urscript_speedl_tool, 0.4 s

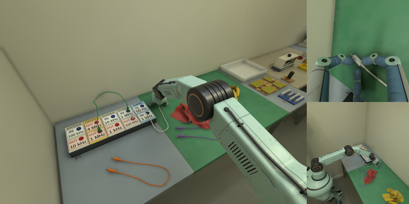R 35 664 765, -5 81 58, 7 58 -81, 24, tips 0 -20 133, 18 8 132, -18 9 132. Base. Camera 671, 1 66 75, 100 -1 0

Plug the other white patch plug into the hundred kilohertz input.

speedl(in_tool([-0.001, 0.003, 0.001, 0.00, 0.00, 0.00]), a=5)
rq_move(238)
set_thumb([0.000, 0.009, 0.000])
set_index([-0.007, -0.003, 0.000])
set_middle([0.008, -0.004, 0.000])
set_base([0.000, 0.000, 0.000])
